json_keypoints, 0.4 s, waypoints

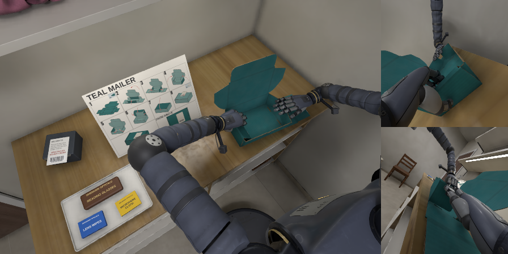R 491 -314 -2, 4 62 -79, 3 78 62, 29, tips 55 104 75, 26 143 97, 4 154 102, -18 145 98, -40 122 86. L 513 -53 43, 21 -33 -92, 4 94 -33, 39, tips 16 -24 124, 21 -79 126, 4 -77 126, -13 -73 122, -28 -69 109. Base. Camera 145 311 870, 47 -19 -86, -39 -92 -1
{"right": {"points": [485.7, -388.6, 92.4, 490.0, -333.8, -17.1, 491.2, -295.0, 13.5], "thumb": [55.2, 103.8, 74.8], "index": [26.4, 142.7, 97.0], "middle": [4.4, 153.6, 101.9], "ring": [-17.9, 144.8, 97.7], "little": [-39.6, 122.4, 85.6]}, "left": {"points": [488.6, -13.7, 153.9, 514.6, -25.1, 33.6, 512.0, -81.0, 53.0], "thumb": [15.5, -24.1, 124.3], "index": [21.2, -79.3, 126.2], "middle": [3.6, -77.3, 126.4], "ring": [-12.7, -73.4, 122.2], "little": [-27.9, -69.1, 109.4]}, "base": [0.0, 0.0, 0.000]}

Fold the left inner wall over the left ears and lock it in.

{"right": {"points": [486.6, -385.9, 96.0, 488.6, -332.8, -14.1, 490.3, -295.1, 14.2], "thumb": [55.6, 104.8, 74.3], "index": [27.6, 138.7, 101.5], "middle": [4.4, 153.0, 102.7], "ring": [-18.1, 143.6, 98.9], "little": [-40.9, 118.1, 89.8]}, "left": {"points": [490.8, -10.7, 149.3, 516.1, -29.0, 31.4, 514.4, -71.0, 45.9], "thumb": [15.8, -31.1, 123.1], "index": [21.3, -67.5, 124.7], "middle": [4.2, -71.0, 125.4], "ring": [-12.5, -71.6, 121.9], "little": [-27.8, -68.9, 109.4]}}
